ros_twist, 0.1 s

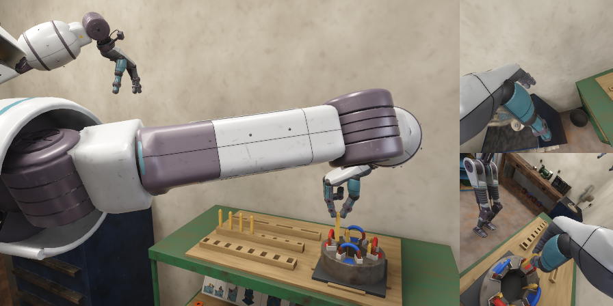R 621 -635 209, 0 6 -100, -7 100 6, 0, tips 21 43 153, 24 68 155, 8 56 79. L 771 179 593, 0 0 -100, -100 0 0, 119, tips 21 14 152, 30 -130 154, 6 -130 154. Base. Camera -310 -597 582, 93 30 -20, 30 -95 -3

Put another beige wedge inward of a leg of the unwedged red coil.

right_twist: {linear: {x: -0.007, y: 0.016, z: -0.027}, angular: {x: 0.18, y: 0.07, z: 0.00}}
right_gripper: {position: 0.000}
right_thumb: {thumb_x: 0.000, thumb_y: 0.000, thumb_z: 0.000}
right_index: {index_x: 0.000, index_y: 0.000, index_z: 0.000}
right_middle: {middle_x: 0.000, middle_y: 0.000, middle_z: 0.000}
left_twist: {linear: {x: 0.000, y: 0.000, z: 0.000}, angular: {x: 0.00, y: 0.00, z: 0.00}}
left_gripper: {position: 0.119}
left_thumb: {thumb_x: 0.000, thumb_y: 0.000, thumb_z: 0.000}
left_index: {index_x: 0.000, index_y: 0.000, index_z: 0.000}
left_middle: {middle_x: 0.000, middle_y: 0.000, middle_z: 0.000}
cmd_vel: {linear: {x: 0.000, y: 0.000}, angular: {z: 0.00}}
